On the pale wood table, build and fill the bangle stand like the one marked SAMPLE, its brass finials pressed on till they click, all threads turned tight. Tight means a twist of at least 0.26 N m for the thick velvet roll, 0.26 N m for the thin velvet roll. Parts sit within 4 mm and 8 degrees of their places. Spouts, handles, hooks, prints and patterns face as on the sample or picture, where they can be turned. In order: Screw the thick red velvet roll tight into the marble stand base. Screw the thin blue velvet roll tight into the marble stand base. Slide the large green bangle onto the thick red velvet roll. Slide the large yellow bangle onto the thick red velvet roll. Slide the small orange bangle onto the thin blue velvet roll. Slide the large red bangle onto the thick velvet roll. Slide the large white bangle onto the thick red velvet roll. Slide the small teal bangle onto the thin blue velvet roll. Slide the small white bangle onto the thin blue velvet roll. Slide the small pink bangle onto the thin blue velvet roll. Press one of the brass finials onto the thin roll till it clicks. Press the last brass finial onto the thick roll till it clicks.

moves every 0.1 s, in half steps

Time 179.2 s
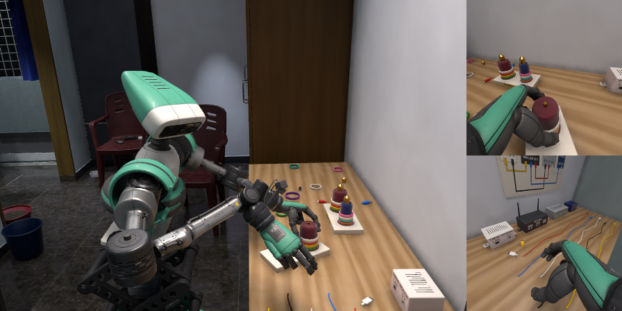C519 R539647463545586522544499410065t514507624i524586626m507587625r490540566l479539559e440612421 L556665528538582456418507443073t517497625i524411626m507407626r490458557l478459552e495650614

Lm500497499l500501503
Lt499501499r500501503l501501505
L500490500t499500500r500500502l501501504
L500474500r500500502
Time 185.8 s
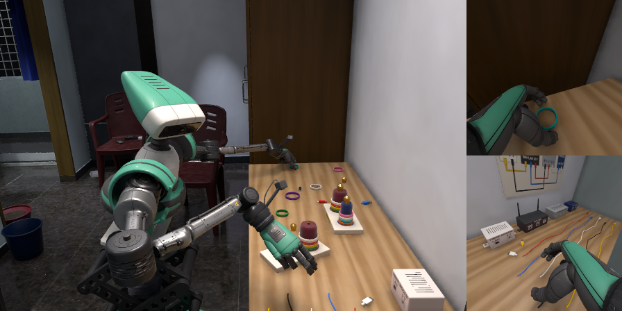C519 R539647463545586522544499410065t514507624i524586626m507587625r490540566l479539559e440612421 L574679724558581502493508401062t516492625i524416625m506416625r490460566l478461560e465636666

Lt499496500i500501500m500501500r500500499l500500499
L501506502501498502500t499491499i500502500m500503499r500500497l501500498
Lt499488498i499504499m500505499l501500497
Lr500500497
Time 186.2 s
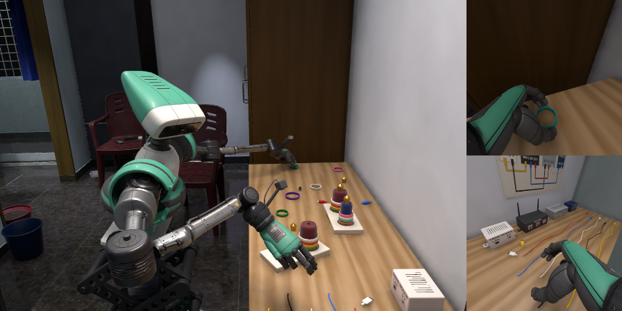C519 R539647463545586522544499410065t514507624i524586626m507587625r490540566l479539559e440612421 L574679724558581503494508401048t517484624i524421625m507420625r490460564l479461558e466636665

L498504501t499490498i500506499m499507499r500500497l501500497
L498500501t499490499i500504500m499508499r500500497
L498488501r500500497l500500498
L499470498i500502500m500509499r500500497l500500498
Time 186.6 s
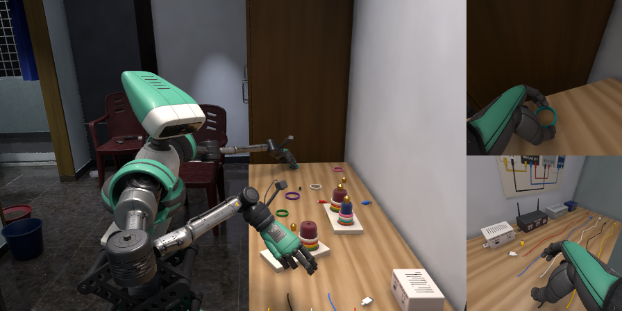C519 R539647463545586522544499410065t514507624i524586626m507587625r490540566l479539559e440612421 L574678725558582503494508401043t517482624i523428625m506420625r490460561l479461555e466636665

L503448485500504500500t499490499i500502500m500511498l500500498
L504434468500508500500r500499497l500499498
L509432443500512500500e480474519
L514436423500512500500t499491499i500499500m500508499l500499498e484476516
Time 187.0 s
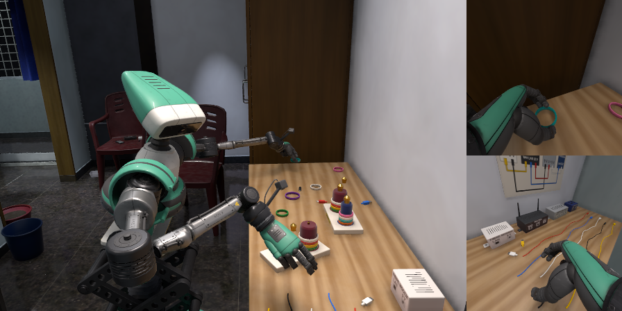C519 R539647464545586522544499410065t514507624i524586626m507587625r490540566l479539559e440612421 L575666718558582501489509401043t516483624i523429625m506421625r491459557l479460553e462632669

L518444409500514500500t499492499r499499499l500499499
L519452401500516500500t499494499m500507499r499498499
L516460398498516501500t500495499i500499500r499499500
L515464396497516500500i500499500r500499501l500500501
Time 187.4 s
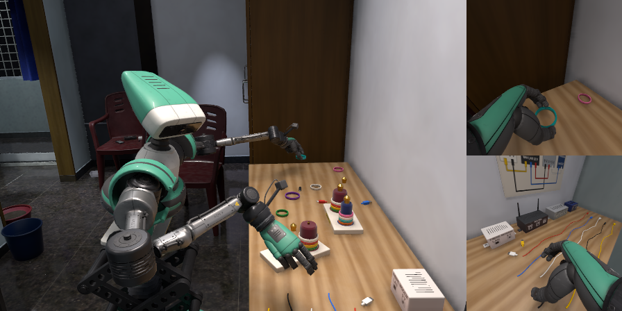C519 R539647463545586522544499410065t514507624i524586626m507587625r490540566l479539559e440612421 L579656698557582495479509403044t516483624i523428625m506421626r490458557l478459552e461630670

L512466396499516498500
L510470393500516500500t500492499m500508498
L507472393500518500500t500490499i500501500r500500499e512500495
L504474392500518500500t500489499i500502500m500509498l500499499e512500495
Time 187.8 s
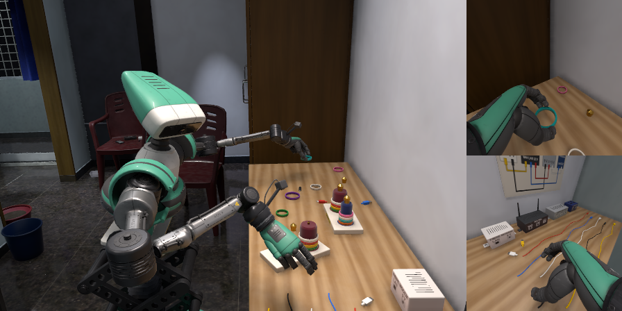C519 R539647463545586522544499410065t514507624i524586626m507587625r490540566l479539559e440612421 L581649675557581489468509406045t516483624i523427625m506421626r490457557l478459552e463630669

L501476392500518500500e515504493
L498478392498518501500r500499499e518508487
L496480392498518501500t499491499m500508498e518510487
L493480391500520500500t499493499i500499500m500507498
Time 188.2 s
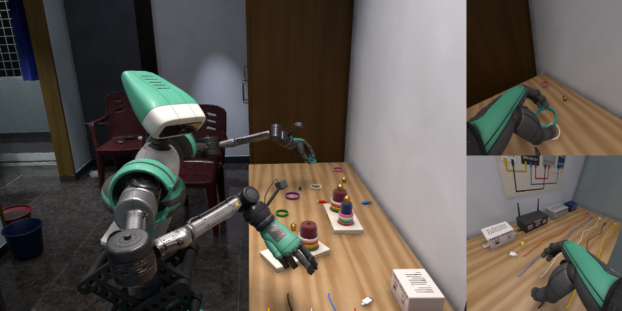C519 R539647463546586522544499410065t514507624i524586626m507587625r490540566l479539559e440612421 L581644652555581481457509410043t517483624i523429625m506421626r490457556l478458551e466632667

L488484392500520500500t499494499i500498500
L487482391498520501500t499495499m500506499r500501501l501501501
L483486392498518501500r500501502
L480486392500518500500t500491499i500501500m500507499e525510480
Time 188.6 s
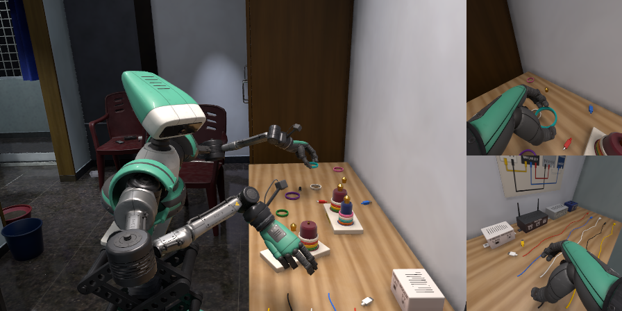C519 R539647463545586522544499410065t514507624i524586626m507587625r490540566l479539559e440612421 L578641628551582474445509417045t516484624i523427625m506421625r490458557l478459552e471635663

L477488394500520500500t500488499i500502500m500509498r499500500e525508480
L474488394500520500500r500499499l500499499e526510475
L471492394500520500500r500499498e528514471
L470490395499518498500t500491499m500508498e530512470
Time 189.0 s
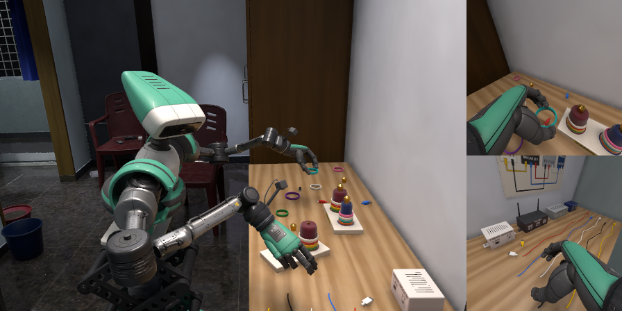C519 R539647463545586522544499410065t514507624i524586626m507587625r490540566l479539559e440612421 L573639606548582468434509426043t517483625i523429625m506421626r490457557l478458552e477637657

L467492395498518501500t499494499i500499500m500507499
L465492396498520501500t499495499i500498500r500501501
L461494397500520500500t499497499m500506499r500501502l501501502
L458496397500518500500r500501503
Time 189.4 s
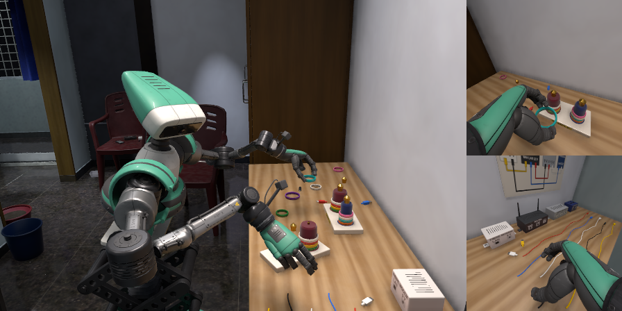C519 R539647463545586522544499410065t514507624i524586626m507587625r490540566l479539559e440612421 L566637583543582461424509435045t516484624i523427625m506421626r490458557l478458552e484640650

L457496398500518500500t500492499m500507498e532508455
L457498398500518500500t500488499i500502500m500508498r499500500e531504453
L455502399498518501500t500487499i500503500m500509498r500499498l500500499e529506450
L452502399498518501500l500499498e529508444
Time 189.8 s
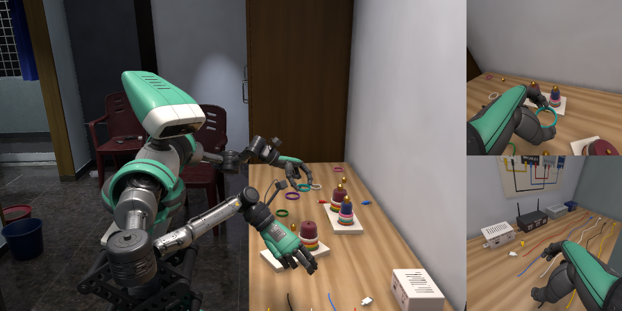C519 R539647463545586522544499410065t514507624i524586626m507587625r490540566l479539559e440612421 L556637561538582456417509445043t517483624i523428625m506421625r490458558l479459553e490642639

L449504402500516500500t500490499i500501500m500509498r500499498e527508441
L449504402500516500500t499492499i500499500m500508498e524508438
L449508405500516500500t499495499i500498500m500507499e521508435
L449512405498516501500t499496499i500497500m501506499r500501501l500501501e519508435
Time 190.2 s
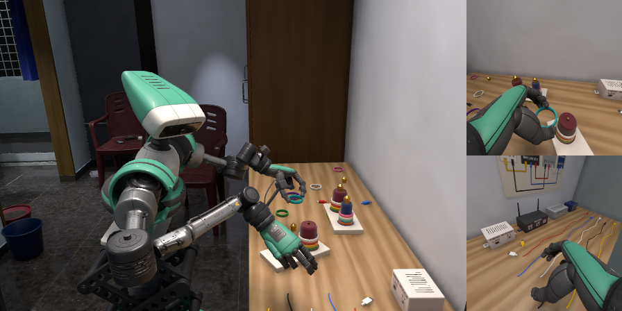C519 R539647463545586522544499410065t514507624i524586626m507587625r490540566l479539559e440612421 L545638540532582452411509456044t517483625i523428625m506421626r490457557l478458551e496644626

L447516406498514501500t499497499m501505499r500501502l500501502e515508433
L448520410500514500500t499494499i500499500m500506499r500501503l501501503e509506435
L456526425500512500500t500490499i500502500m500508498r500500501l501500501e503510448
L466530440500510500500t500487499i500503500m500509498r500500499l500500499e499512462
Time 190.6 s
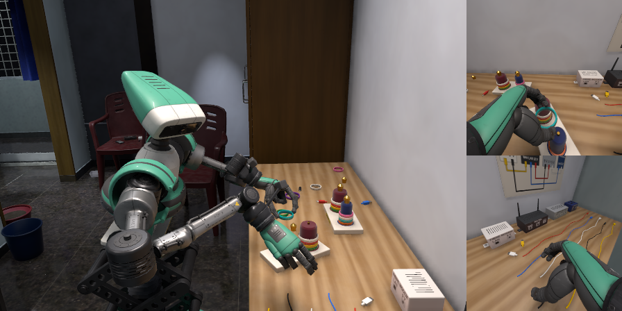C519 R539647463545586522544499410065t514507624i524586626m507587625r490540566l479539559e440612421 L535643521527582449407509464045t516484624i523426625m506421626r490458559l479459554e498645613

L478532461i500503500m500509498r500499498e495514478
L488528479500504500500r500499498l500499498e494510492
L494516492t500491499i500499500m500508498r500499498
Lt500494499m500507498
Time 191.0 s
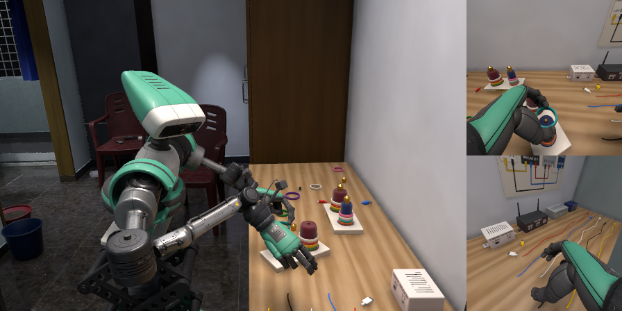C519 R539647463545586522544499410065t514507624i524586626m507587625r490540566l479539559e440612421 L532648516525582448406509467043t516483625i523429625m506421626r490457557l478458552e497647610

Lt500495499i500498500m500506499r499500500l500500501
Lt500497499i500498500r500501502l501501502
L501500502t500495499r500501503
L500508500t500492499i500501500m500507498
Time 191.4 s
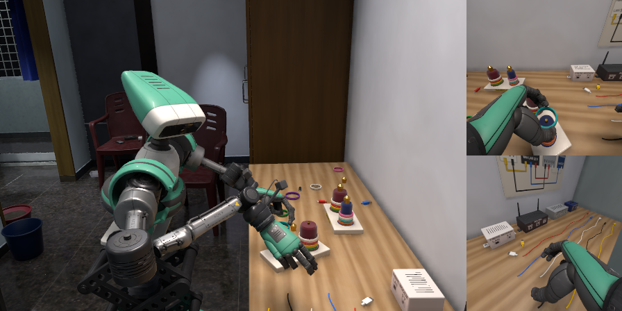C519 R539647463545586522544499410065t514507624i524586626m507587625r490540566l479539559e440612421 L532649516525582448406509467046t517484624i523426625m506422625r490458559l479459553e497647610

L500518500t500488499i500503500m500508498r500500499
L498528501t500487499l500499499
L498536501m500509498r500499498l500499498
L500544500t500490499r500499498
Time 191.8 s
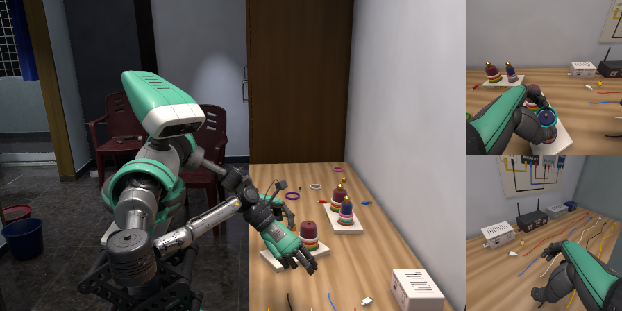C519 R539647463545586522544499410065t514507624i524586626m507587625r490540566l479539559e440612421 L532655516525582448406509467043t517483625i523429625m507421625r490458557l478458552e495650612

L500550500t500493499i500499500m500508499
L500552500t500495499i500498500m500507499e489514515
L497552500t499496499m500506499r500501502l500501501e490512513
L498542501t499497500r500501503l500501502
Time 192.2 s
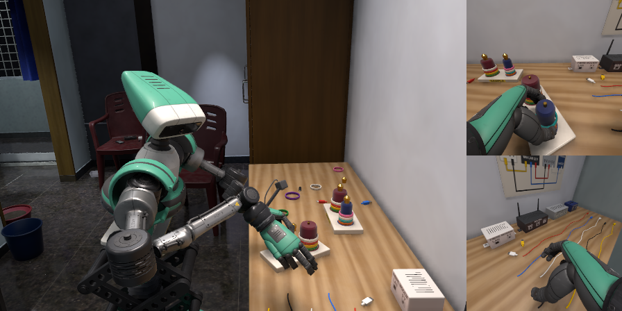C519 R539647463545586522544499410065t514507624i524586626m507587625r490540566l479539559e440612421 L532666516525582448406509468046t517484624i524426625m507421626r490458557l478459552e493653614

L498534501t499494500i500502500l501501503
L500524500t500490499i499504499m500508498r500500501l501500501
L500516500t500487498i499505499r499499498l500500499
Lt500488498i499504499
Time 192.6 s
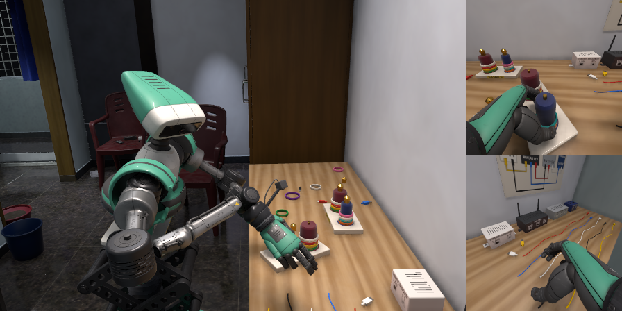C519 R539647463545586522544499410065t514507624i524586626m507587625r490540566l479539559e440612421 L532671516525582448406509467044t517483625i523427625m507421625r490458558l478459553e491655615

L497502500t500491499i500502500r500499497l500499498
Lt500492499
Lt500493499m499508498r500500499
Lt500494499i500502500m499507499
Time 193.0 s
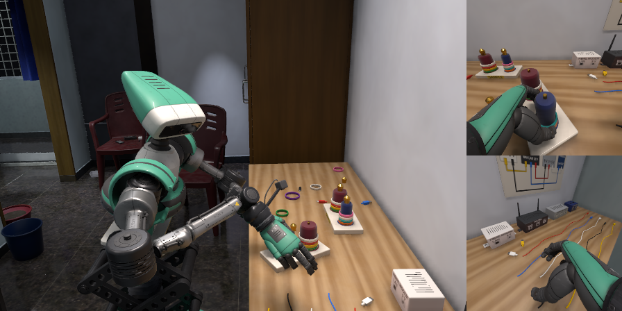C519 R539647463545586522544499410065t514507624i524586626m507587625r490540566l479539559e440612421 L532671516525582448406509467044t517483625i524426625m506421625r490457556l478458551e491655615

Lt500495500i500501500m500505499r500500501
Lt500498500m501502500r501500500
Lt499500500i500499500m501499500
Lt500501500m500498500r500500499
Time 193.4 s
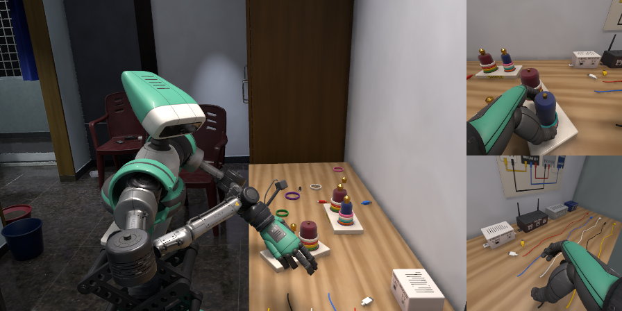C519 R539647463545586522544499410065t514507624i524586626m507587625r490540566l479539559e440612421 L532671516525582448406509468047t517484625i524425625m507420626r491457557l478458551e491655615

Lt500501500i500498500m500498500
Lt500502500i500498500m500498500
Lt500506500i500493500m500495500r500500502l500501501
Lt499509500i500489500m500492500r500503503l500500503
Lt498507500m500495500r500502506l500501504
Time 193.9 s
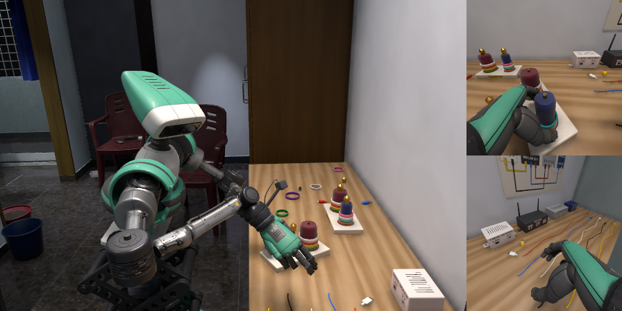C519 R539647463545586522544499410065t514507624i524586626m507587625r490540566l479539559e440612421 L532671516525582448406509468062t517491625i524416625m507413626r491459559l478459553e491655615

Lr499501503l501503504
L500498503r500500503l501502504
L498488510r500500502l500501504
L494476518
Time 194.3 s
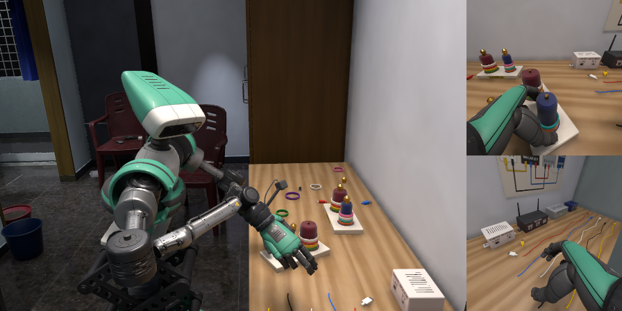C519 R539647463545586522544499410065t514507624i524586626m507587625r490540566l479539559e440612421 L532669517525582448406509468066t515494625i524413625m507412626r490460563l479461558e491655616

L492466525r500500502l500500502
L490462529r500500502
L491458520e510484512
L496454511r500500502e514480501
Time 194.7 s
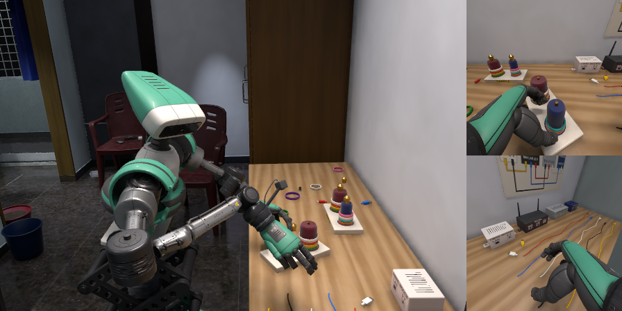C519 R539647464545586522544499410065t514507624i524586626m507587625r490540566l479539559e440612421 L530661522526582448406509467066t515494625i524413625m507412626r490460565l479461560e492653619

L500440503e519478489
L500424500e522474479
L499408498e527466473
L499400498e528460468
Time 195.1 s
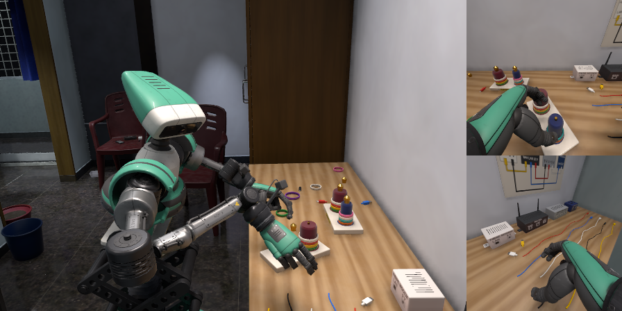C519 R539647463545586522544499410065t514507624i524586626m507587625r490540566l479539559e440612421 L530644522525582448406509467066t515494625i524413625m507412626r490460566l479461560e496647616

L500404500e527458470
L500412500e528448477
L500428500e528440490
L500446500e523442499
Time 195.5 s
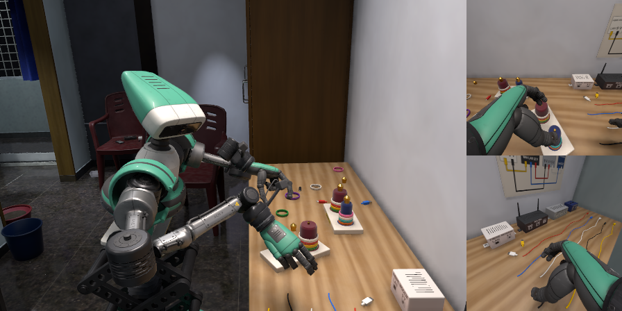C519 R539647463545586522544500410065t514507624i524586626m507587625r490540566l479539559e440612421 L530628522525582448406509467066t515494625i524413625m507412626r490460566l479461560e502637611

L500470500e511466501
L500488500
hold
hold
hold
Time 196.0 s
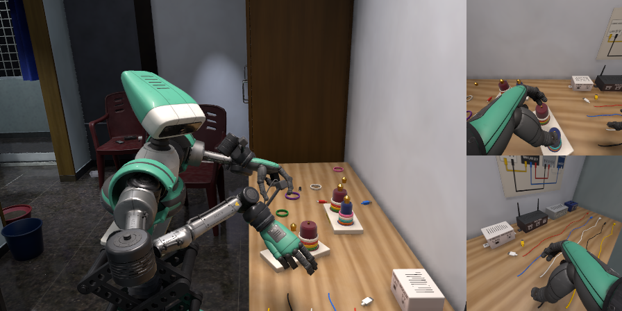C519 R539647463545586522544499410065t514507624i524586626m507587625r490540566l479539559e440612421 L530625522525582448406508467066t515494625i524413625m507412626r490460566l479461560e504632611

L508500506498498501500
L526504522495494504500
L555514548491488508500e487528537
L584526579486480512500e475544555
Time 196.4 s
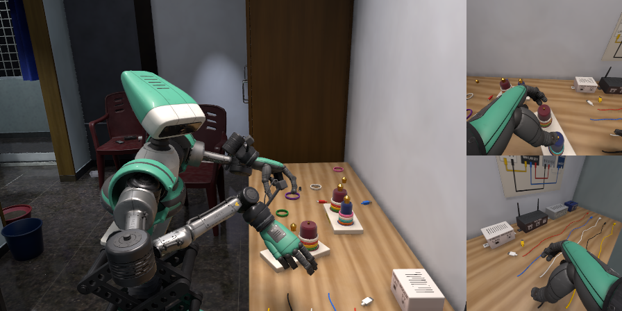C519 R539647463545586522544500410065t514507624i524586626m507587625r490540566l479539559e440612421 L535626526525581447407505463066t515494625i524413625m507412626r490460566l479461560e502635615

L606540612484474516500e461554572
L620552650483466514500e447554586
L619568690486460512500e431552599
L610578726492458509500e418546605
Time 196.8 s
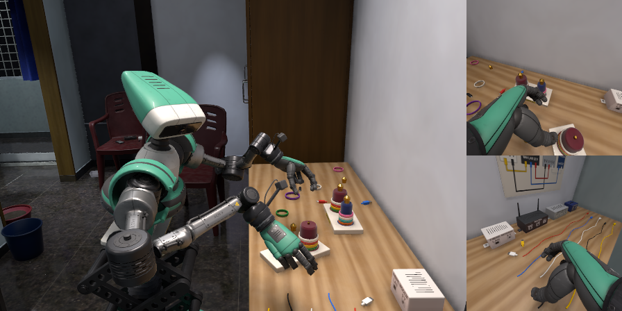C519 R539647463545586522544500410065t514507624i524586626m507587625r490540566l479539559e440612421 L559637557529577444418490443066t515494625i524413625m507412626r490460566l479461560e492646632

L591580752497456505500e407532604
L564574770504456502500e401518600
L536558772513458497500e402500592
L511536757519462495500e409484581
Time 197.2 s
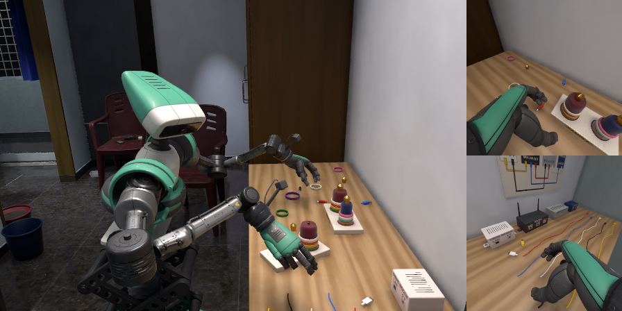C519 R539647464545586522544500410065t514507624i524586626m507587625r490540566l479539559e440612421 L574652612543579456439489421066t515494625i524413625m507412626r490460566l479461560e472650653

L495514728520470493500e420472569
L487498691522476495500e434468555
L484486646522482495500e452470540
L485482601517488496500
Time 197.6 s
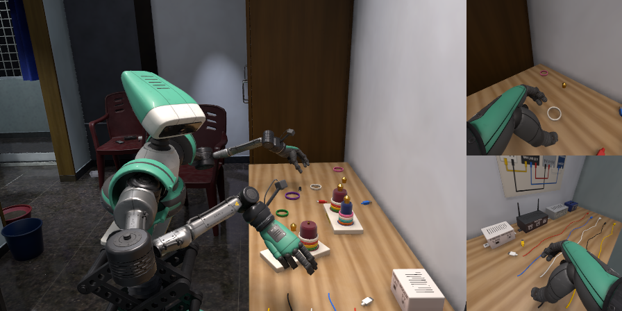C519 R539647464545586522544499410065t514507624i524586626m507587625r490540566l479539559e440612421 L572653654552582476454504411066t515494625i524413625m507412626r490460566l479461560e457644665

L492488556510494497500
L498494523
hold
hold
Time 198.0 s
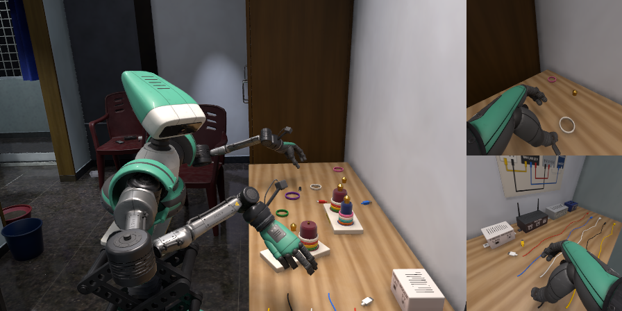C519 R539647463545586522544499410065t514507624i524586626m507587625r490540566l479539559e440612421 L571652662554582481456508410066t515494625i524413625m507412626r490460566l479461560e455642667

hold
hold
L503508497
L510518494
L518528493
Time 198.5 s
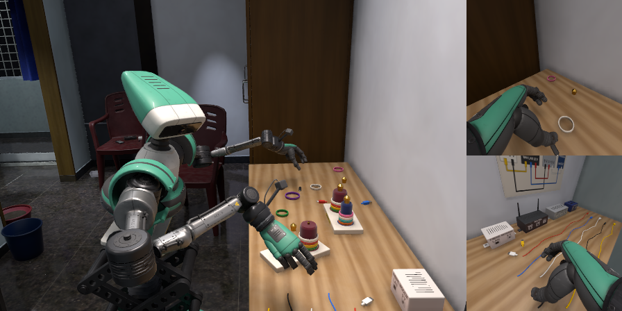C519 R539647463545586522544499410065t514507624i524586626m507587625r490540566l479539559e440612421 L573654661554582481456508410066t515494625i524413625m507412626r490460566l479461560e455643667

L524536491501498502500
L528544490
L529548488500500500500
L529548488
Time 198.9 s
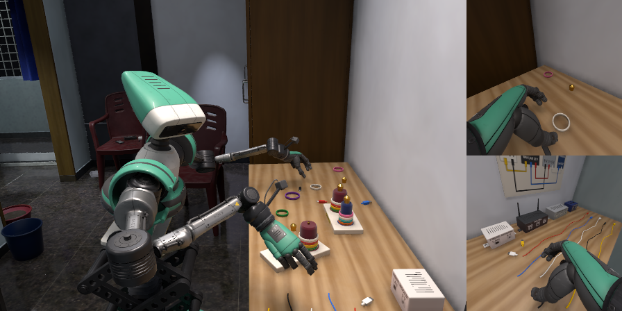C519 R539647463545586522544499410065t514507624i524586626m507587625r490540566l479539559e440612421 L579664659553583482456508410066t515494625i524413625m507412626r490460566l479461560e460647662

L531548490
L531548490
L531546490
L528542490
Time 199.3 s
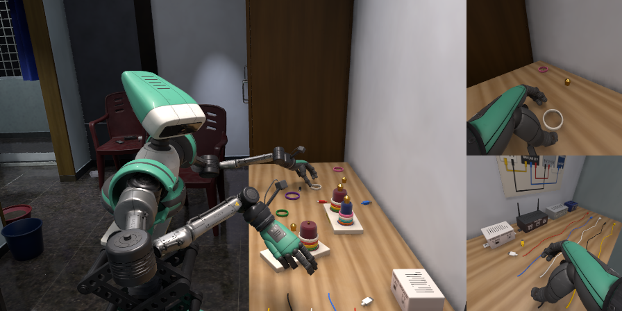C519 R539647463545586522544499410065t514507624i524586626m507587625r490540566l479539559e440612421 L585674657553583482456508410066t515494625i524413625m507412626r490460566l479461560e464652657

L524536491
L516526494
L510516494
L504508499
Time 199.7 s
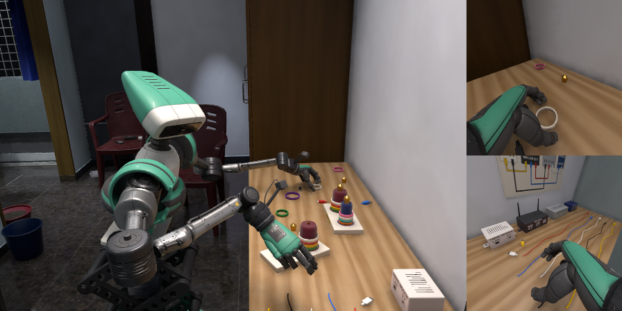C519 R539647463545586522544499410065t514507624i524586626m507587625r490540566l479539559e440612421 L589678655554582482456508410066t515494625i524413625m507412626r490460566l479461560e467654653

Le501496502
hold
L500504500t499500499
Lt499499500i500503500m499503500
Lt499494500i500509500m499508500
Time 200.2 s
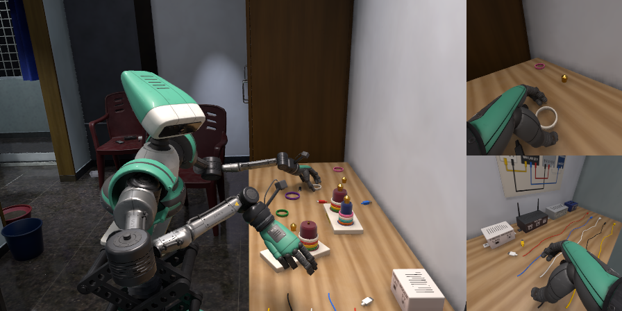C519 R539647463545586522544499410065t514507624i524586626m507587625r490540566l479539559e440612421 L589679655554582481456508410066t516494624i524413625m507413626r490460566l479461560e467653653

Lt499488500i500511500m500512500
Lt499494500i500501500m500501500r500500499
Lt499490499i499502500m500502499r500500497l500500498
Lt500487498i499505499m500504498l501500497
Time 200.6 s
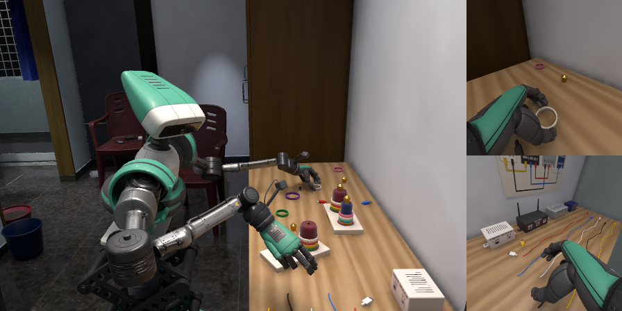C519 R539647463545586522544499410065t514507624i524586626m507587625r490540566l479539559e440612421 L589679655554582481456508410052t516486624i524420625m506419625r490460565l479461559e468653653

Lr500500497
Lm500507499r500500497l501499497
L500498500t499491499i500503500m500508499
L500486500m500509499r500500497l500500498
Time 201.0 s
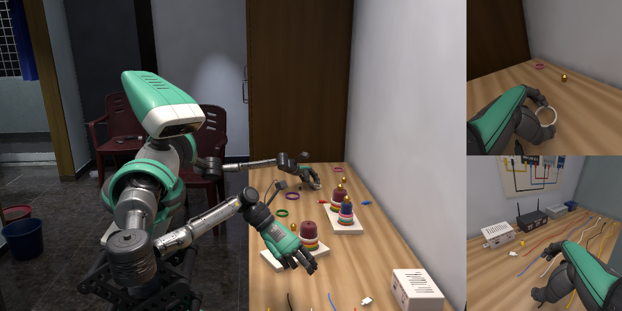C519 R539647463545586522544499410065t514507624i524586626m507587625r490540566l479539559e440612421 L589679655554583482457508410043t516481624i523427625m507420625r491460561l479460555e468653653

L499468498t499490499i500502500r499500497l500500498
L495446491500502500500
L491432476500506500500r500499497l500499498
L481428456500510500500t500491499m499508499r500499498l500499498
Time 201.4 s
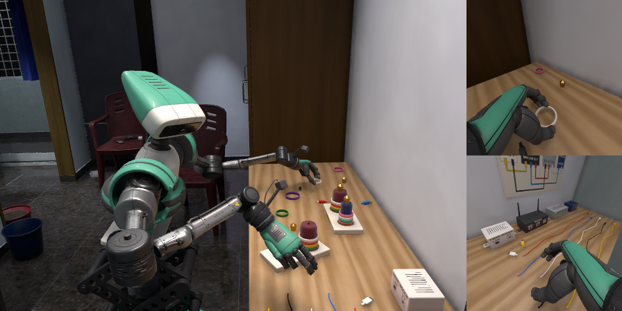C519 R539647464545586522544499410065t514507624i524586626m507587625r490540566l479539559e440612421 L588669653553582481455508411043t516481624i523427625m507420625r490460558l479460553e468651655

L473430437500512500500t500492499i500501500m499507499e497486513
L467438423500514500500t500493499r500499499l500499499e498490510
L465444414500514500500t500494499i501500500m500506499e503494503
L463454409498514501500t500495499r500498500
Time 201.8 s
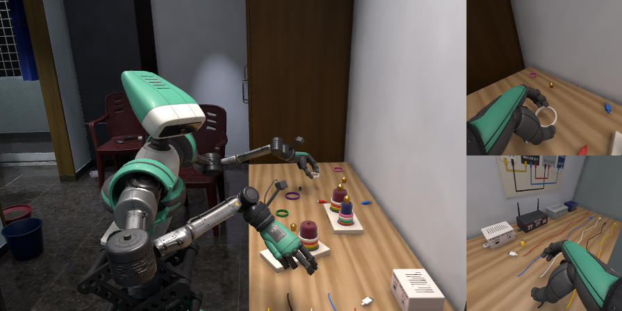C519 R539647463545586522544499410065t514507624i524586626m507587625r490540566l479539559e440612421 L581656638552582477447509416043t516482624i523427625m506420626r490458557l478459552e468649656

L462458407498516501500i500499500r499499501l500500501
L460462406500516500500
L462466404500516500500t500493499i499500500m500507499
L461470403498516501500t500491499i500502500m500508499r500500499l501500499e520504483
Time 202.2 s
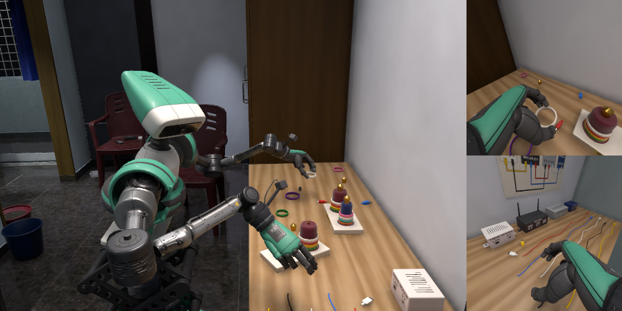C519 R539647463545586522544499410065t514507624i524586626m507587625r490540566l479539559e440612421 L573648618549582471439509422044t516482624i523427625m506420626r489457558l478459552e470651654

L461472403498518501500t500490499m500508498e523502481
L460474406500518500500i500502500e525504477
L461476403500518500500t500491499r500499499e527506470
L461480403500518500500t500493499i500501500m501507499e530506464
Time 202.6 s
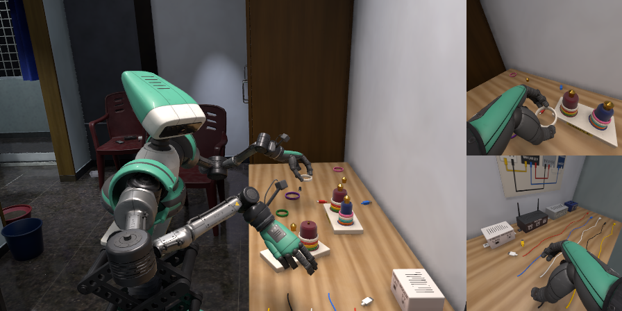C519 R539647464545586522544499410065t514507624i524586626m507587625r490540566l479539559e440612421 L565643597545582465429509430043t516482624i523428625m506421625r490457557l479459551e475652649

L461480403498518501500t499494499i500499500m501506499e532506460
L459484404498516501500t499495499r500501501l500500501e534506456
L461484403500516500500t499496500m500505499r500501502l500500502e534504453
L461486403500518500500l500501502e533502449
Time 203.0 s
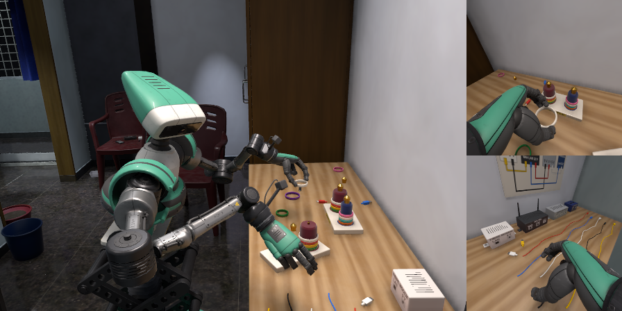C519 R539647463545586522544499410065t514507624i524586626m507587625r490540566l479539559e440612421 L556639576540582460421509439044t516483624i523427625m507420626r490458557l478459552e482653640

L459488401500518500500t500493499i500501500m499507499e533502446
L459492401500516500500e531502443
L459494401498516501500l501500499e530500439
L459496401498516501500m500506499
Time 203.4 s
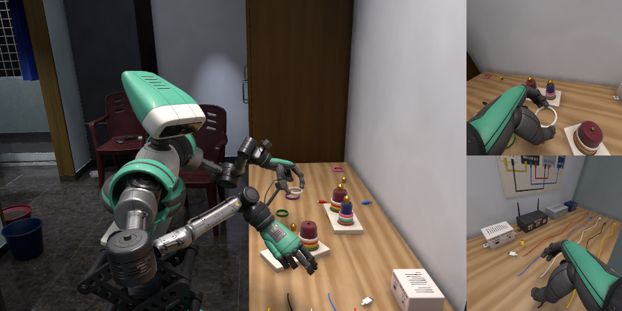C519 R539647463545586522544499410065t514507624i524586626m507587625r490540566l479539559e440612421 L548637555535582456415509449043t516482624i523428625m506421626r490458558l478460553e489653628

L459500401500516500500t500494500l500499500
L461502403500516500500t500495500i500499500
L461506403500514500500l500500501e517494439
L461516403498514501500t500495499r500500501e523476455
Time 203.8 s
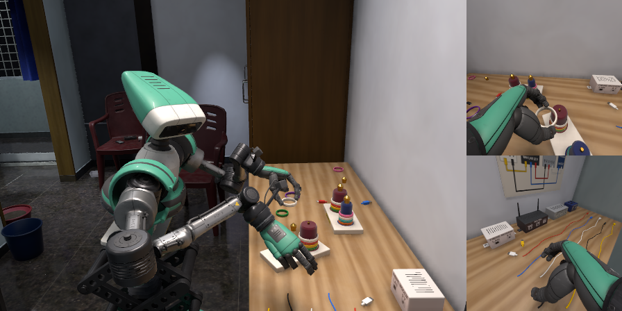C519 R539647463545586522544499410065t514507624i524586626m507587625r490540566l479539559e440612421 L539638534530583452410509458044t516483625i523427625m506421626r490458558l478459553e493653614

L463522409498512501500t500496499i500499500m500505499l501501501e528460471
L468532428500510500500r500501502l501501502e527460485
L476538447500508500500t500495500e515476490
L487536469498506501500t500492499i500502500m500507499l500500501e502498496
